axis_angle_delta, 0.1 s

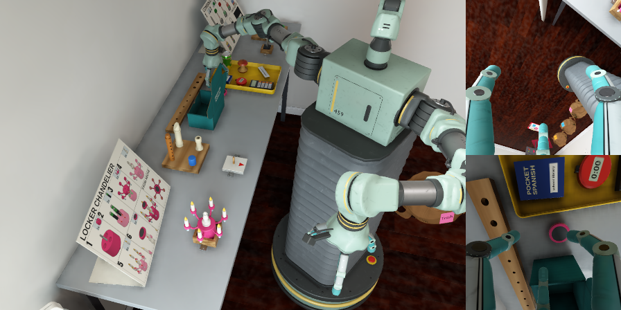R -22 -794 84, 0 0 -100, 17 99 0, 85, tips 0 -51 147, 44 25 147, -44 25 147. L 555 258 402, 0 0 -100, 0 -100 0, 142, tips 0 82 147, 71 -41 147, -71 -41 147. Base. Camera 1043 420 1236, -48 -50 -72, -70 71 -2

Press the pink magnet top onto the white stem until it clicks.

right position: -0.3 0.2 -1.3; rotation: 0.09 0.98 -0.19 0.3; gripper: 8.6; thumb: 0.0 0.0 0.0; index: 0.0 0.1 0.0; middle: 0.0 0.0 0.0
left position: 0.0 0.0 0.0; rotation: -0.47 0.88 0.06 0.1
base: 0.0 0.0 0.0
